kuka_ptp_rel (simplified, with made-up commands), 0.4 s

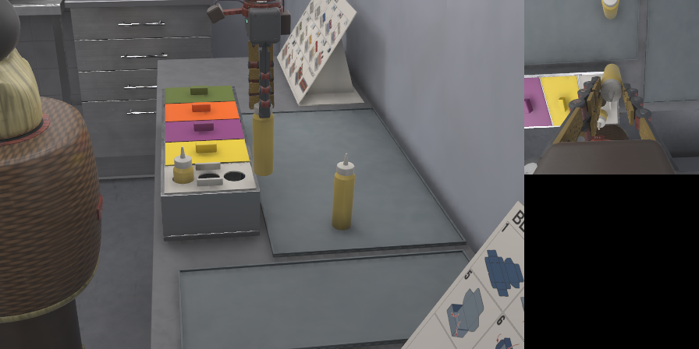R joints 7 0 31 101 0 47 -10, 525 -62 276, 2 0 -100, 4 -100 0, 32. Torso joints 355. Base. Camera 424 -1225 749, 8 88 -47, 100 -8 1

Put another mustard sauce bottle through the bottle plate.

PTP_REL {A1 -2.77, A2 -10.93, A3 0.36, A4 10.55, A5 -0.05, A6 0.09, A7 2.80}
GRIP(26.5)
